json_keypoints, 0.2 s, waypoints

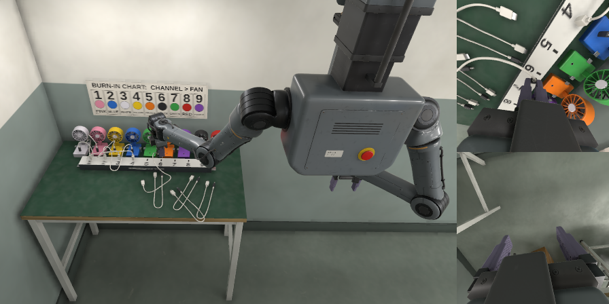R 219 -235 126, 0 0 -100, 0 -100 0, 94. L 475 604 108, 12 0 -99, 93 35 12, 11. Base. Camera -762 420 1133, 77 -9 -63, -7 -100 7
{"right": {"points": [218.9, -234.7, 246.3, 219.1, -177.6, 126.3, 219.0, -291.6, 126.3]}, "left": {"points": [460.3, 604.1, 227.0, 489.5, 609.3, 109.7, 460.9, 598.5, 106.1]}, "base": [0.0, 0.0, 0.000]}

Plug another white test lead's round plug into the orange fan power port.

{"right": {"points": [218.7, -234.7, 246.4, 218.9, -177.6, 126.5, 218.8, -291.6, 126.4]}, "left": {"points": [471.2, 591.2, 229.3, 492.2, 601.6, 111.1, 472.9, 596.7, 109.0]}}
